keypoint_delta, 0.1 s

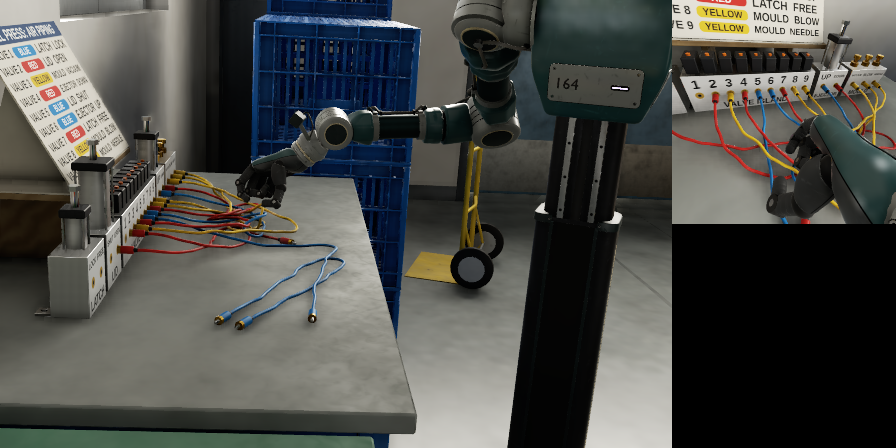R -142 408 1488, -29 87 -39, -84 -3 54, 19, tips 17 23 107, 17 70 108, 6 44 74, -10 41 66, -22 39 59. Base. Camera 492, 1 28 96, 100 -5 0

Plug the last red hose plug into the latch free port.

R492504515528499496528500476t500499500i500499500m500500500r500500500l501500500 B500500500
